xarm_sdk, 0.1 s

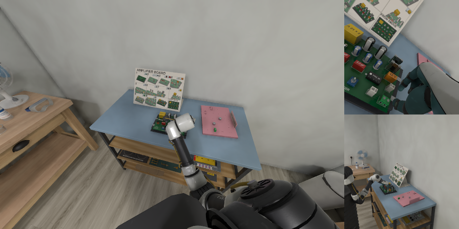R 477 -326 74, 8 -8 -99, 73 -67 11, 8, tips 15 30 125, 16 63 126, 7 44 72, -10 40 65, -21 39 59. Base. Head -26 41. Camera 84 -38 636, 65 -33 -68, -43 -90 1
arm.set_servo_cartesian([477.1, -325.6, 73.6, 173.6, 0.0, 47.5])
arm.set_gripper_position(71)
arm.move_thumb(15.1, 30.4, 124.8)
arm.move_index(15.6, 63.3, 126.0)
arm.move_middle(6.6, 43.6, 72.0)
arm.move_ring(-9.9, 40.3, 65.3)
arm.move_little(-21.0, 38.9, 58.5)
base.move(0.0, 0.0, 0.0)
head.move(-25.8, 41.3)

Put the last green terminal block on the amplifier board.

arm.set_servo_cartesian([474.4, -365.1, 93.6, 175.8, 0.0, 50.0])
arm.set_gripper_position(74)
arm.move_thumb(14.9, 30.6, 124.7)
arm.move_index(15.5, 63.2, 125.9)
arm.move_middle(6.6, 43.7, 74.0)
arm.move_ring(-9.9, 40.2, 66.3)
arm.move_little(-21.0, 39.0, 59.7)
head.move(-25.6, 41.3)
